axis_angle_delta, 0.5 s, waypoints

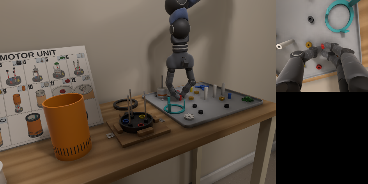R 563 -336 36, -1 -1 -100, 71 70 -1, 1, tips 0 -12 176, 15 15 179, -15 7 176. Base. Camera 163 308 307, 68 -66 -32, -71 -70 -7

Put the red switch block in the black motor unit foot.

position: -0.5 4.1 4.5; rotation: 0.03 -0.01 1.00 12.2; gripper: 0.0; thumb: 0.0 0.5 -0.2; index: 0.0 -0.8 -0.3; middle: 0.0 0.0 0.0
base: 0.1 0.0 0.0
